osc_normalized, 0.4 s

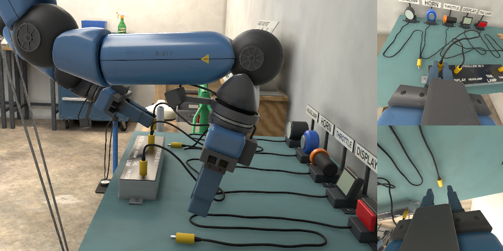R 487 -344 933, -28 3 -96, -11 -99 0, 36. L 373 80 948, 88 -18 -44, -21 -98 0, 13. Base. Camera 456 -947 1201, 1 97 -25, 100 0 4

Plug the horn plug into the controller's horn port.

[0.000, 0.000, 0.000, 0.000, 0.000, 0.000, 0.23, -0.002, 0.001, -0.091, -0.009, -0.011, -0.013, 1.00, 0.000, 0.000, 0.000]
